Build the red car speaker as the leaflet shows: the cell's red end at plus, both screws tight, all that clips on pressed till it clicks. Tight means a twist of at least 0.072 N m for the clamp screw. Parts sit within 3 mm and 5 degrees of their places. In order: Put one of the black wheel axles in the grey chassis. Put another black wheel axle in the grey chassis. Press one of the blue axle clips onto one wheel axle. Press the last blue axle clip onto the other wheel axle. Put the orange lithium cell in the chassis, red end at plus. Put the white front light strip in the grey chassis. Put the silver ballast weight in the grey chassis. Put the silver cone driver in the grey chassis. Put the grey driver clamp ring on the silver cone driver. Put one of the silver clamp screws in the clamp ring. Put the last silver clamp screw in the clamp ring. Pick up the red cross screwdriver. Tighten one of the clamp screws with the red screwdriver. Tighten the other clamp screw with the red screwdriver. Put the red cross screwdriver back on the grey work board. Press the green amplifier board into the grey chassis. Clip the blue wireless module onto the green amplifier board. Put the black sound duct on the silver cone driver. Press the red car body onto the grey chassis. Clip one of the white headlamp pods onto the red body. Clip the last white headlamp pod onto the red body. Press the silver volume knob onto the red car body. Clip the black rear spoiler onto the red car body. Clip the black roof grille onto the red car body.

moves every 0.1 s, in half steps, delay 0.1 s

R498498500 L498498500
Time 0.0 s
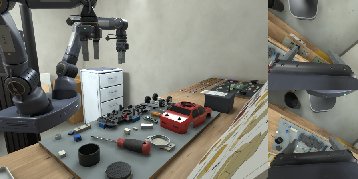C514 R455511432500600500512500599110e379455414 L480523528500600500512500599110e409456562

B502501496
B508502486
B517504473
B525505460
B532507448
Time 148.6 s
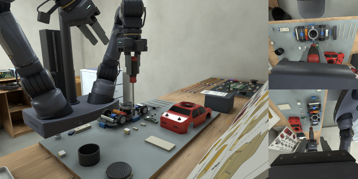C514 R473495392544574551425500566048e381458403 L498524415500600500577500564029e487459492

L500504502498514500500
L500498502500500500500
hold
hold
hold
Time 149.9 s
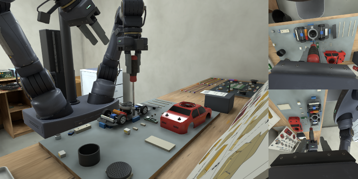C514 R473495392544574551425500566048e381458404 L498522415500600499579500561029e487458492

hold
L500496502
hold
hold
L496484506
L492472508500496500500
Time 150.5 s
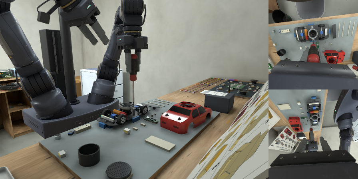C514 R473495392544574551425500566048e381458404 L498521415500600500579500561029e487458492

L490476508500478500500
L490490508500456500500
L487498513500434500500
L479500519500418500500
L475498521500410500500
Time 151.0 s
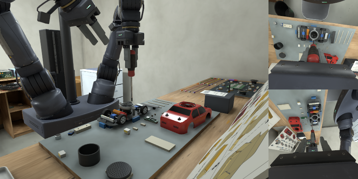C514 R473495392544574551425500566048e381458404 L496518417500600500557500582029e484457494

L475498523500410500500
L475498523500408500500
L475496523498408500500
L477496523498410500500
L477496523500408500500
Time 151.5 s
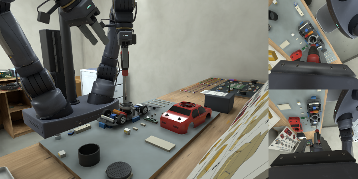C514 R473495392544574551425500566048e381458403 L490518422500600500477500597029e478454500

L481498517500416502500
L485500515500424500500
L489502513500444500500
L490504508500466500500
L494510506500484500500
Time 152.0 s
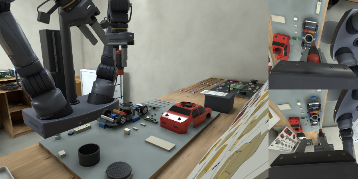C514 R473495392544574551425500566048e381458403 L485518426500600500419500558029e474453504

L494516506
L496512504
L498504502498500500500
hold
hold
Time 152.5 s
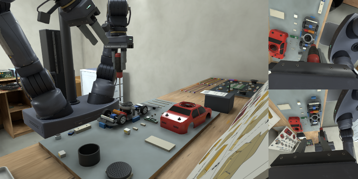C514 R473495392544574551425500566048e381458403 L484521427500600500415500552029e474452504

hold
L500502500
L500504498
L500508500
L500508502
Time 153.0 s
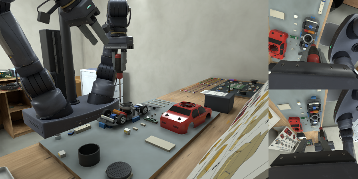C514 R473495392544574551425500566048e381458403 L484521426500600499415500552029e474452504

L498506504
L498506502500506500500
L498506502502546500500
L498504500502588500500
L498504500500608502500
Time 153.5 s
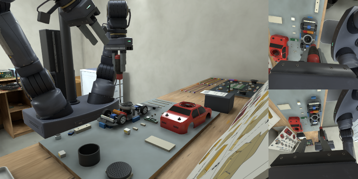C514 R473495392544574551425500566048e381458403 L484523427501600501429500570029e474453504

L498500500498610502500
L498500502498614502500
L498500502498610502500
L498500502498612500500
L496502502498612500500
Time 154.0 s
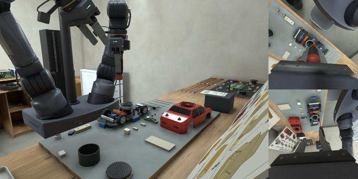C514 R473495392544574551425500566048e381458403 L484523427500600500524500597029e479454504

L498502502500610500500
L500502502500612502500
L500502504500612502500
L498502504498614500500
L498502504498612500500
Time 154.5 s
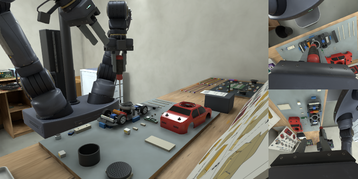C514 R473495392544574551425500566048e381458403 L484523427500600500596500529029e483455505

L500502502500612500500
L500502502500610500500
L500502502500612500500
L502502502500610500500
L502502502500610502500
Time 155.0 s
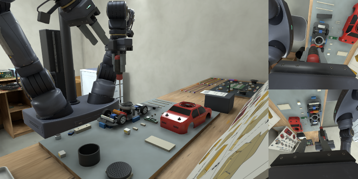C514 R473495392544574550425500566048e381458403 L484523427500600501573500432029e487456505

L502504502498612500500
L500504500498610500500
L500504500498614500500
L500504498500610500500
L500502498498610500500
